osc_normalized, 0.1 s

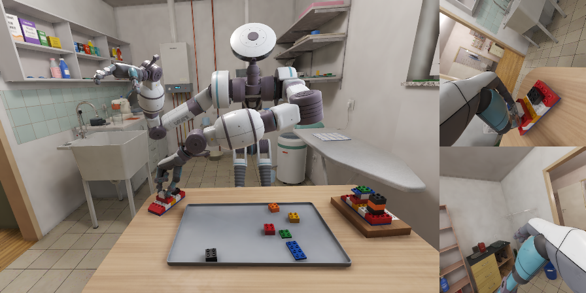R 567 -547 495, 82 20 -54, 45 -80 39, 119, tips 21 -14 152, 30 130 154, 6 130 155. L 658 -384 72, 41 -23 -88, 41 91 -4, 13, tips 24 -34 153, 23 -79 155, 9 -56 79. Camera 1380 -53 482, -95 -12 -29, -11 99 -5

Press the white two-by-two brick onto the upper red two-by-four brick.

[0.000, 0.000, 0.000, 0.000, 0.000, 0.000, -1.00, 0.000, 0.000, 0.000, 0.000, 0.000, 0.000, 0.000, 0.000, 0.000, 0.000, 0.000, 0.000, 0.000, 0.000, 0.000, 1.00, -0.007, 0.100, 0.038, -0.018, -0.100, 0.038, 0.000, 0.000, 0.000]
